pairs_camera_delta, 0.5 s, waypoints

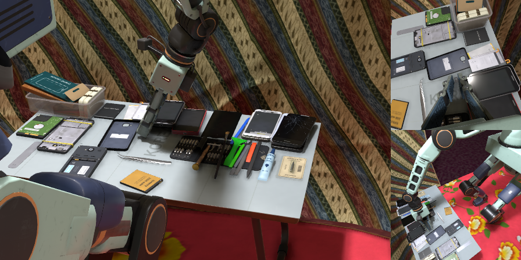R -109 -11 1328, -40 75 52, 23 -47 85, 14. Camera 644, -2 -88 -48

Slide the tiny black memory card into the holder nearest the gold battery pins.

position x=+0 y=+6 z=+3 rotation rx=+0.4 ry=+0.1 rz=-0.2
